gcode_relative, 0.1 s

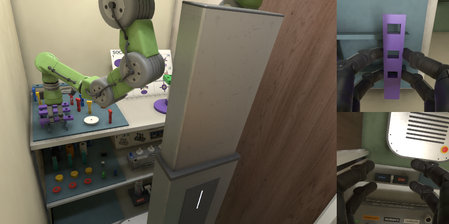R 215 -185 665, -21 0 -98, -17 99 3, 50, tips 18 -33 147, 18 33 147, -18 33 147, -18 -33 147. L 392 405 906, 0 0 -100, -100 2 0, 20, tips 18 18 146, 18 -18 146, -18 -18 146, -18 18 146. Base. Camera -535 403 1469, 74 -46 -49, -46 -88 13

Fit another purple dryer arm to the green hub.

T1 G91 G1 X0.0 Y0.0 Z0.0 A0.0 B0.0 C0.0 S50.2
T2 G91 G1 X8.7 Y-9.0 Z13.2 A0.0 B-0.1 C-5.4 S4.8
